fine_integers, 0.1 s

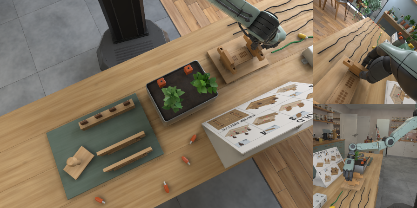R 545 484 82, -1 -5 -100, -24 97 -4, 11, tips 20 42 148, 28 73 148, 5 72 146, -13 48 80. Camera 916 -11 904, -28 4 -96, 26 96 -4
54474,48419,8197,3798,-31000,709,1145,1969,4188,14840,2840,7316,14836,496,7169,14561,-1338,4830,7952

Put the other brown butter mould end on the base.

54483,48434,7580,3788,-31015,697,0,1925,5174,14542,2812,6873,14707,530,6697,14363,-1370,4828,7877
